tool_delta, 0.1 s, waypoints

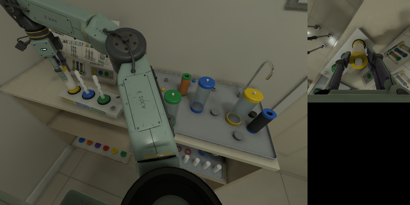R -384 338 464, 0 100 0, -35 0 94, 45. Base. Head 18 49. Camera 1326, 0 75 66, 100 0 0

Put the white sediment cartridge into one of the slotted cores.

R500500500500500500507 B500500500 E498496
